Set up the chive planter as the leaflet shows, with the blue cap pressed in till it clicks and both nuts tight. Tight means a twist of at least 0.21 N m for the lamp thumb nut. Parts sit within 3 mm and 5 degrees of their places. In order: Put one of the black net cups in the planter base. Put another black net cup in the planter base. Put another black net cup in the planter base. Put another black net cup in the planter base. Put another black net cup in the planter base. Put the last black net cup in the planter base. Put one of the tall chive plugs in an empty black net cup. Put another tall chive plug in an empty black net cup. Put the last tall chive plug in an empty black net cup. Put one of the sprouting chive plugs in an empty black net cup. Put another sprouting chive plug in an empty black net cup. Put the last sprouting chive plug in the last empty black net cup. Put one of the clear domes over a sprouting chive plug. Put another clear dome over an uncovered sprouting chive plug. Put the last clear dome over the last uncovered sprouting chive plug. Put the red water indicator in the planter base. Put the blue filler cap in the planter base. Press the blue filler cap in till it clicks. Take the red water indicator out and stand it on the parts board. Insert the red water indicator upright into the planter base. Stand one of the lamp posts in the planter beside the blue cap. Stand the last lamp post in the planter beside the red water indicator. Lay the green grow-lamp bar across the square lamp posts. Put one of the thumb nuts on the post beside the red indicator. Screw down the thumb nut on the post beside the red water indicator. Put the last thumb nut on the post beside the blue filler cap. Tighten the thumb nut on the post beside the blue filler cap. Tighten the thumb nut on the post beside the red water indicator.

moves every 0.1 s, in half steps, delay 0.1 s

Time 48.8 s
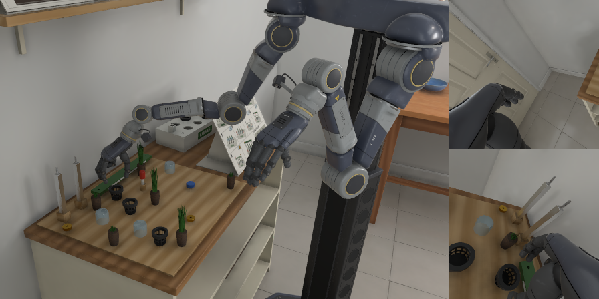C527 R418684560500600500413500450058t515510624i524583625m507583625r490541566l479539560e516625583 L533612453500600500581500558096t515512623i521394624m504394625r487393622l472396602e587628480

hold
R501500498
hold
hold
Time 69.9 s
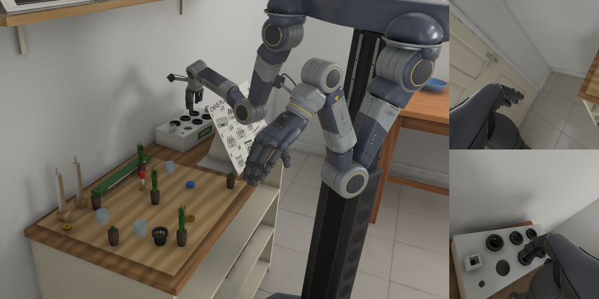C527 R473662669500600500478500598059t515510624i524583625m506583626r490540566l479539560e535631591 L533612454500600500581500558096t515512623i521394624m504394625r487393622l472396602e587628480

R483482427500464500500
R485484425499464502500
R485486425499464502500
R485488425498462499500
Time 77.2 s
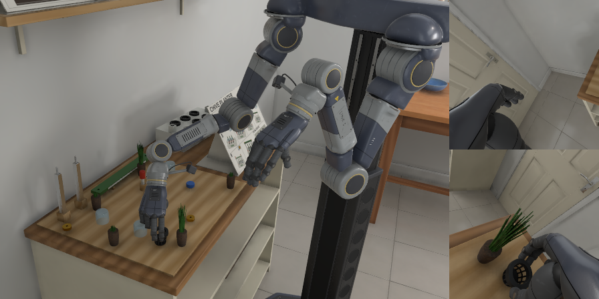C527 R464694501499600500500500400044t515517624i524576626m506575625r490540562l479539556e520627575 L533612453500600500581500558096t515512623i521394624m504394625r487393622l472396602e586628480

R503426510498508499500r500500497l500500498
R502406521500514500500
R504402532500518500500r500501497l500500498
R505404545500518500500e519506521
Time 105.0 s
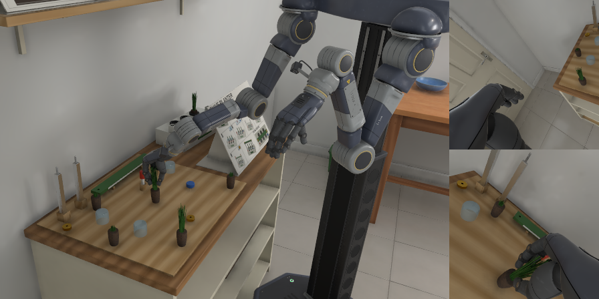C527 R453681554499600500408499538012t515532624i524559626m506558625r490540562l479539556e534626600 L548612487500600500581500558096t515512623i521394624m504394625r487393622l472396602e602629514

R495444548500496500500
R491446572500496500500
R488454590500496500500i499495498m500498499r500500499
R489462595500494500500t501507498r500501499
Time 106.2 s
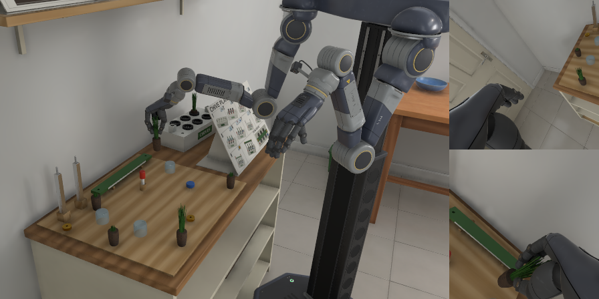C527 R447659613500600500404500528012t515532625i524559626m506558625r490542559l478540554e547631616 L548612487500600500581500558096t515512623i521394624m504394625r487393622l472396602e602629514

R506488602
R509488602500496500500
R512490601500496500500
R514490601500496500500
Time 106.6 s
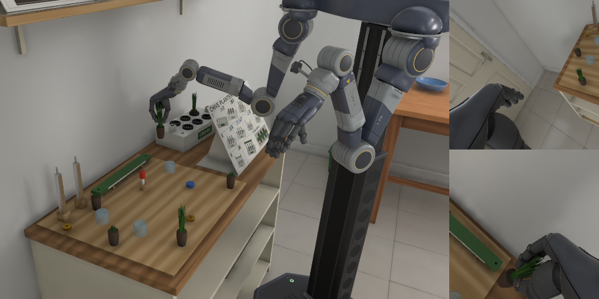C527 R448657636500600500403500525012t515532625i524559626m506558625r490542559l478540554e547631620 L548612487500600500581500558096t515512623i521394624m504394625r487393622l472396602e602628514

R517492600500494500500
R522492601
R524494601502496501500
R526496599502494501500
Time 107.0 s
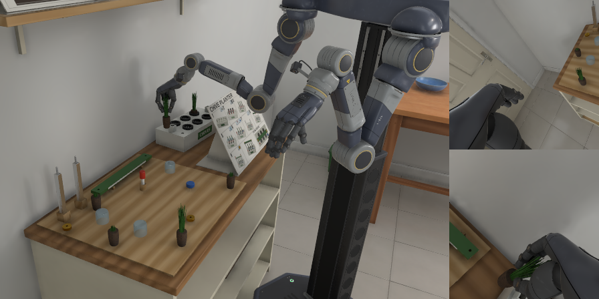C527 R452656659500600500402500521012t515532625i524559626m506558625r490542559l478540554e545629626 L548612487500600500581500558096t515512623i521394624m504394625r487393622l472396602e602628514

R528496598500496500500
R531496598500496500500
R532498596500496500500
R532502596500496500500e494480547
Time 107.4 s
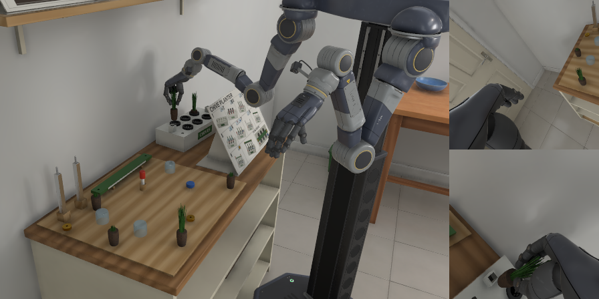C527 R458656681500600500402500518012t515532625i524559626m506558625r490542559l478540554e543626634 L548612487500600500581500558096t515512623i521394624m504394625r487393622l472396602e602628514

R535506596502496501500
R536510594502496501500
R533516585500496500500
R527524568500496500500
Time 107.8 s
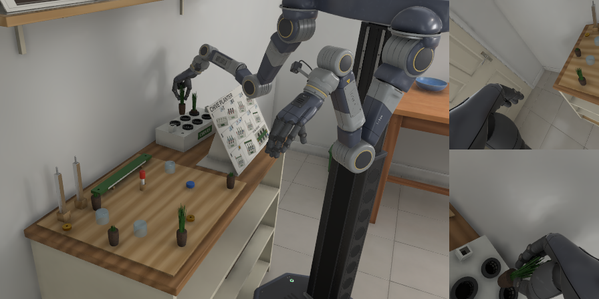C527 R465659702500600500401500514012t515532625i524559626m506558625r490542559l478540554e541621644 L548612487500600500581500558096t515512623i521394624m504394625r487393622l472396602e602628514

R519522543
R510510517
Rt500506499
Rt500505499
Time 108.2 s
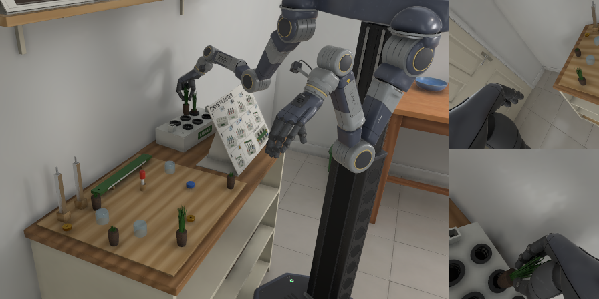C527 R467662707500600500401500513012t515532625i524559626m506558625r490542559l478540554e541619647 L548612487500600500581500558096t515512623i521394624m504394625r487393622l472396602e602628514

Rr500500501
Rl501500501
R502502501
R497516500
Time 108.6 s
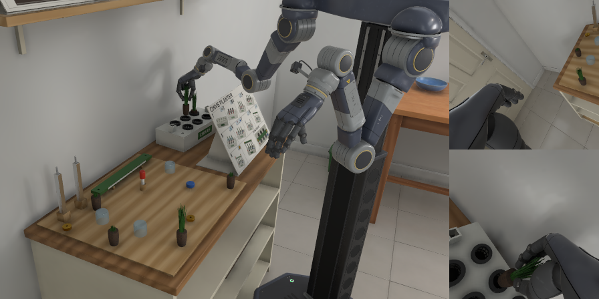C527 R467663707500600500401500513012t514531625i524558626m506558625r490542560l479540555e541619647 L548612487500600500581500558096t515512623i521394624m504394625r487393622l472396602e602628514

R496530499
R498538499
R500540500
R503536500
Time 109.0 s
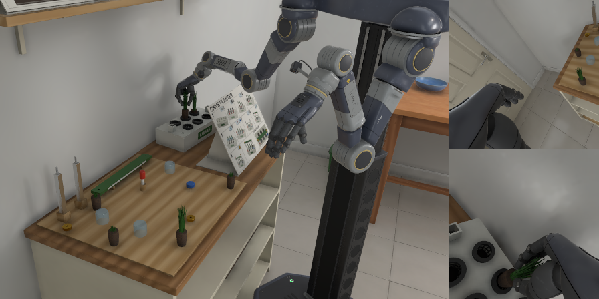C527 R466671707500600500401500513012t514531625i524558626m506558625r490542560l479540555e540618647 L548612487500600500581500558096t515512623i521394624m504394625r487393622l472396602e602628514

R504528501
R503514500
R503502500
hold
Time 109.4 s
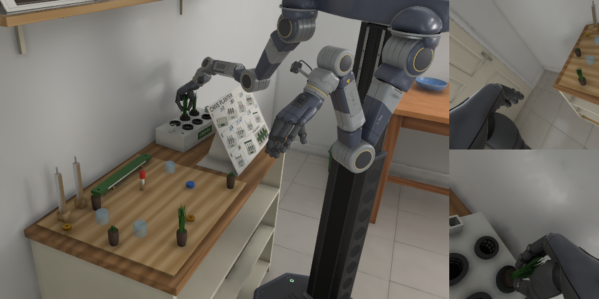C527 R466675707500600500401500513012t514531625i524558626m506558625r490542560l479540555e540618647 L548612487500600500581500558096t515512623i521394624m504394625r487393622l472396602e602628514

hold
R503496500t501504499i499497499m500499500
Rt500501500i500499500
R503494500t500499500i500501500m500501500
R503490500t500498500i500502500m500502500
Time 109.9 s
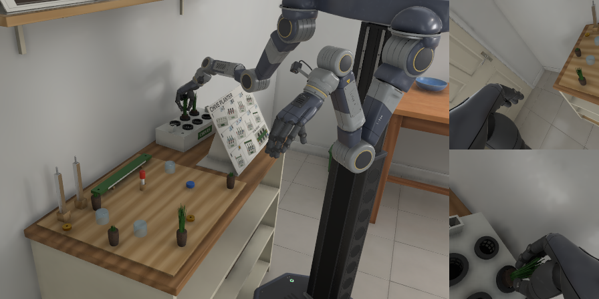C527 R466675707500600500401500514013t514531625i524559626m506558625r490542560l479540555e540618647 L548612487500600500581500558096t515512623i521394624m504394625r487393622l472396602e602628514

R503476500t500497500i500503500m500504500
R503456500t500496500i500504500m500505500
R504430501t500491500i500511500m500511500r500500502l500500502
R505416493500498500500t501494500r500498503l500499503
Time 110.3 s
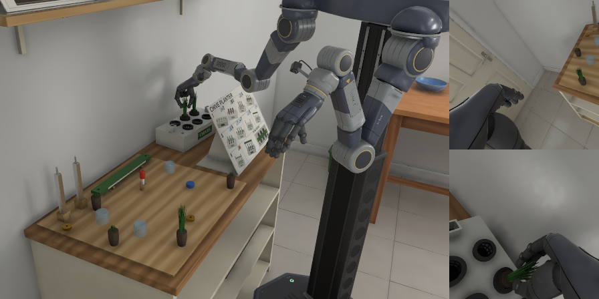C527 R466668707500600500401500513021t514527625i524563626m506563625r490542560l479540555e540618647 L548612487500600500581500558096t515512623i521394624m504394625r487393622l472396602e602628514

R507434459500496500500t501497499r500498503l500498503
R509464421500494500500r500499503l500499503
R510484399498492499500
R507492393498492499500r500500502
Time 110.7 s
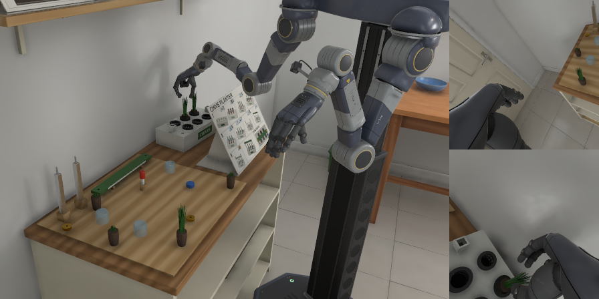C527 R467656696499600501401499510034t515522624i524572626m506571625r490540564l479539559e544624639 L548612487500600500581500558096t515512623i521394624m504394625r487393622l472396602e602628514

R509498391500492500500
R512500393500492500500
R512500393498492499500
R510500392497492500500
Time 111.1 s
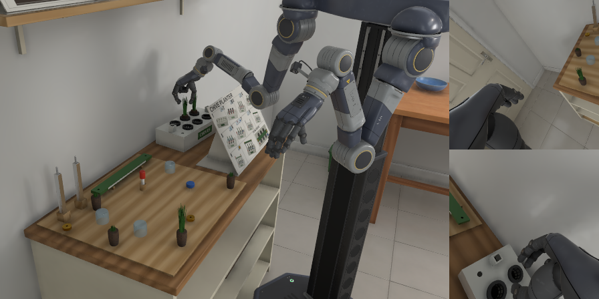C527 R468655672500600501400500504034t515522624i524572626m506571625r490540566l479539559e551631626 L548612487500600500581500558096t515512623i521394624m504394625r487393622l472396602e602628514

R510500392497492500500
R510498392500492500500
R511498395500492500500
R511498395498492499500
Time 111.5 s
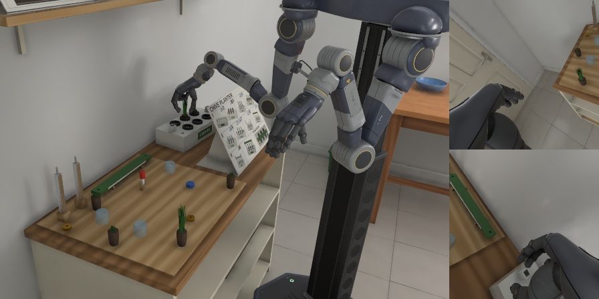C527 R470655648499600500400499499034t515522624i524572626m506571625r490540566l479539559e560634616 L548612487500600500581500558096t515512623i521394624m504394625r487393622l472396602e602628514

R510498392498492499500
R510500392500492500500
R511500395500492500500
R511498395500492500500
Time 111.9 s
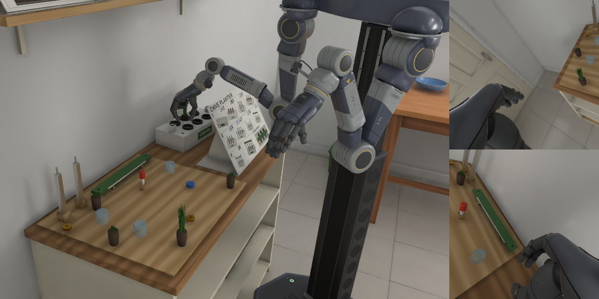C527 R472655624500600500400500493034t515522624i524572626m506571625r490540566l479539559e568634611 L548612487500600500581500558096t515512623i521394624m504394625r487393622l472396602e602628514

R511498395499492502500
R509498394499492502500
R509498394498492499500
R511500395498492499500
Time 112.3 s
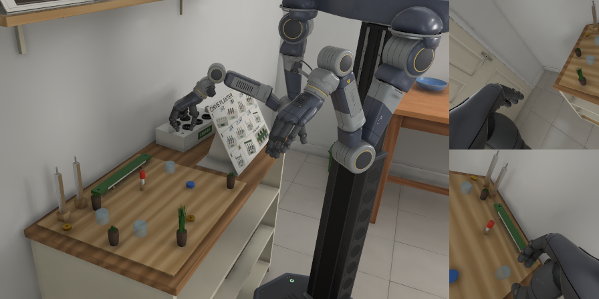C527 R474655600499600500401499487034t515522624i524572626m506571625r490540566l479539559e570634611 L548612487500600500581500558096t515512623i521394624m504394625r487393622l472396602e602628514

R511500395500492500500
R511500395500492500500
R511498395500492500500
R509498394499492502500e449498513
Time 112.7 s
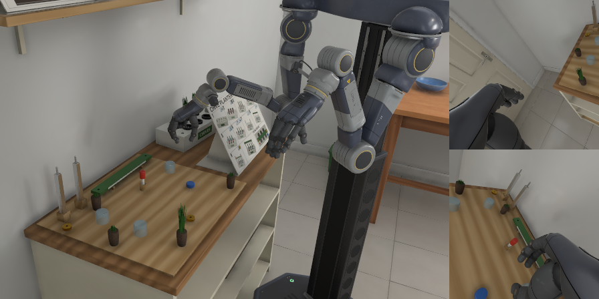C527 R476655577500600500402500481034t515522624i524572626m506571625r490540566l479539559e565634613 L548612487500600500581500558096t515512623i521394624m504394625r487393622l472396602e602628514

R509498394499492502500
R510500396498492499500
R511500395498492499500
R511502395500492500500
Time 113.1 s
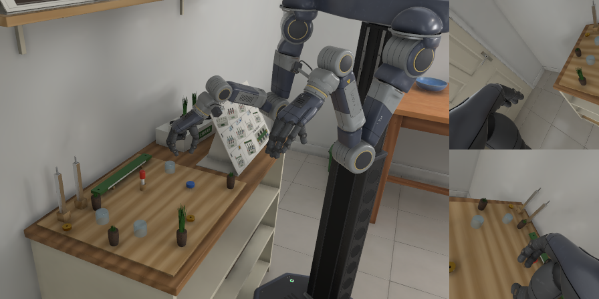C527 R477656553500600500403500475034t515522624i524572626m506571625r490540566l479539559e551632613 L548612487500600500581500558096t515512623i521394624m504394625r487393622l472396602e602629514

R511504395499492502500
R509504394499492502500
R511508395498492499500
R511512395498492499500
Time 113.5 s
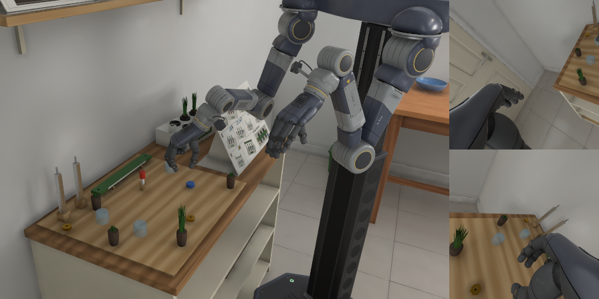C527 R479657529500600501405500469034t515522624i524572626m506571625r490540566l479539559e536627604 L548612487500600500581500558096t515512623i521394624m504394625r487393622l472396602e602629514

R510518396499492502500e452464439
R509522401499492502500e461464438
R509532418497494500500
R507536439497494500500
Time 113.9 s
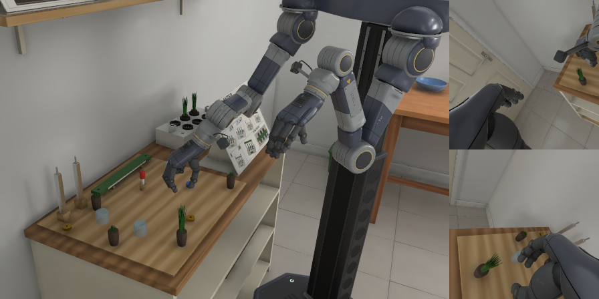C527 R481662506500600501407500463034t515522624i524572626m506571625r490540566l479539559e528620590 L548612487500600500581500558096t515512623i521394624m504394625r487393622l472396602e602629514

R505524469
hold
hold
hold
